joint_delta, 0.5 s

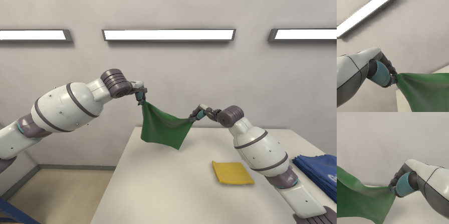R joints 50 37 -23 112 42 -61 52, 778 -151 1127, 29 58 -77, 96 -12 27, 0, tips 21 48 154, 30 64 155, 5 61 155. L joints 88 48 -57 116 35 -77 59, 778 153 1255, 41 -7 -91, -91 2 -41, 0, tips 21 -42 154, 30 -63 155, 5 -60 155. Torso joints 525. Base. Head 0 30. Camera 171 0 1525, 87 0 -50, 0 -100 0

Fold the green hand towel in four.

R567528443528427396462500t505540481i499473488m502487493 L450517482497486546516500t505459482i499525488m502512493 B500500500 E500501
